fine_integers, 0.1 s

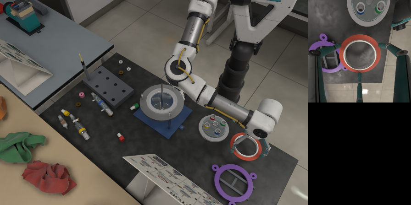R 423 103 85, 0 0 -100, -61 79 0, 133, tips 0 -72 199, 64 37 200, -63 37 200. Base. Camera 988 -135 1130, -53 -19 -82, -30 95 -2
42296,10259,8491,-10071,29725,32,13337,0,-7249,19950,6362,3695,19964,-6329,3677,19978,0,0,0

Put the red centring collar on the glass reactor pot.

42234,10028,8897,-10016,29858,-45,11839,0,-5851,20054,4362,2482,20069,-4361,2624,20082,-5,14,-3
